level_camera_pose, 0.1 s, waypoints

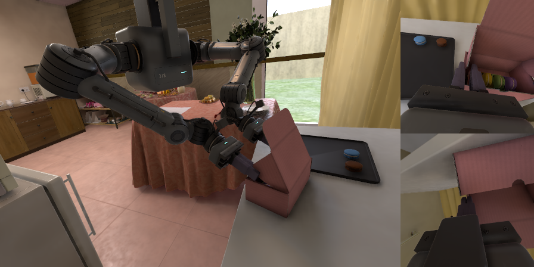R 114 288 407, 68 40 -62, 67 0 74, 1. L 240 288 544, 67 41 -62, -68 0 -74, 16. Base. Camera 1184, -4 37 93, 99 11 0
R528572352568540438567500574001 L560572386567541438432500426016 B500500500

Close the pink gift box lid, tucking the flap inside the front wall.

R529572352568541439567500574000 L557570388568541438433500426016
